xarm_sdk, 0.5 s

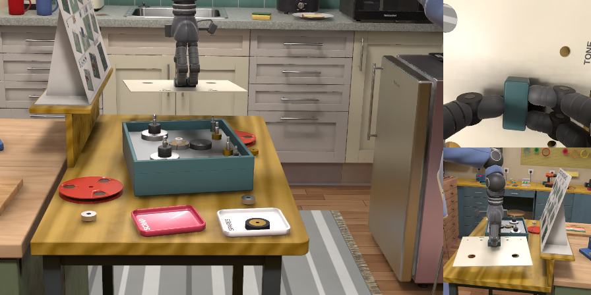R 798 -387 115, -1 1 -100, -39 92 1, 20, tips 0 -23 159, 15 19 160, -15 19 160. Base. Camera 355 1443 512, 18 -94 -29, -98 -19 2
arm.set_servo_cartesian([797.8, -386.6, 114.6, 179.2, -0.3, -157.1])
arm.set_gripper_position(111)
arm.move_thumb(0.0, -23.4, 158.8)
arm.move_index(15.2, 19.0, 159.6)
arm.move_middle(-15.2, 19.0, 159.8)
base.move(0.0, 0.0, 0.0)

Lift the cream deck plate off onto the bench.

arm.set_servo_cartesian([799.2, -391.1, 28.7, 179.9, -0.2, -157.0])
arm.set_gripper_position(28)
arm.move_thumb(0.0, -9.0, 150.7)
arm.move_index(15.2, 7.6, 154.2)
arm.move_middle(-15.2, 7.4, 154.4)
